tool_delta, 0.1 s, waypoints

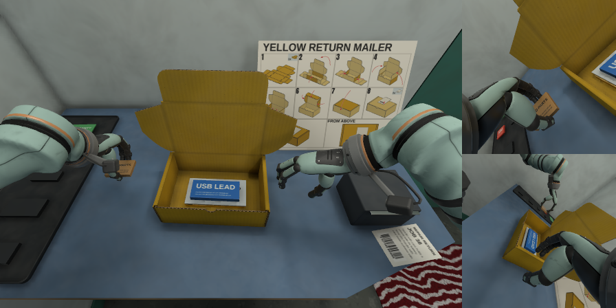R 131 355 231, -13 99 4, -93 -14 34, 45, tips 12 11 104, 17 68 106, 4 68 105. L -241 372 298, -1 100 0, -1 0 -100, 37, tips 13 -14 104, 17 -64 105, 3 -64 105. Base. Head 0 35. Camera 1284, 0 74 67, 100 0 0

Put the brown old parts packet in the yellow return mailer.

R500500500500500499501t500501500i500500500m499501500 L600499499500501501486t501489498i500507499m500504498 B499500500 E499501
